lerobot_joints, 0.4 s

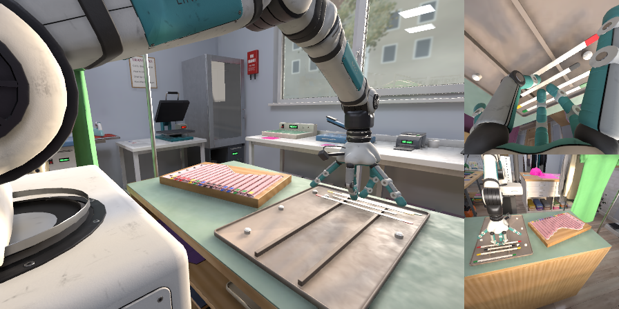R joints -2 58 61 -4 60 3, 755 11 49, 1 -5 -100, 100 1 0, 16, tips 0 -16 146, 113 -37 129, 10 13 146, -10 13 147, -113 -37 129. Torso joints 706. Base. Camera 100 -234 299, 62 75 -21, 77 -64 -2
{"j1.pos": -2.0, "j2.pos": 58.1, "j3.pos": 61.3, "j4.pos": -3.6, "j5.pos": 60.3, "j6.pos": 3.3, "grip.pos": 10, "thumb_x.pos": 0.0, "thumb_y.pos": -15.8, "thumb_z.pos": 146.2, "index_x.pos": 112.7, "index_y.pos": -36.7, "index_z.pos": 129.2, "middle_x.pos": 9.8, "middle_y.pos": 13.4, "middle_z.pos": 146.3, "ring_x.pos": -9.7, "ring_y.pos": 13.0, "ring_z.pos": 146.5, "little_x.pos": -112.5, "little_y.pos": -36.5, "little_z.pos": 129.3, "t1.pos": 706.3, "forward.pos": 0.0, "left.pos": 0.0, "turn_left.pos": 0.0}

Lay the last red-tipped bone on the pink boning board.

{"j1.pos": -1.2, "j2.pos": 57.8, "j3.pos": 66.1, "j4.pos": -3.5, "j5.pos": 56.2, "j6.pos": 2.7, "grip.pos": 11, "thumb_x.pos": 0.0, "thumb_y.pos": -15.9, "thumb_z.pos": 146.2, "index_x.pos": 113.1, "index_y.pos": -36.7, "index_z.pos": 129.6, "middle_x.pos": 9.9, "middle_y.pos": 13.5, "middle_z.pos": 146.3, "ring_x.pos": -9.9, "ring_y.pos": 12.9, "ring_z.pos": 147.2, "little_x.pos": -112.4, "little_y.pos": -37.0, "little_z.pos": 129.3, "t1.pos": 706.3, "forward.pos": -0.1, "left.pos": 0.2, "turn_left.pos": 0.0}
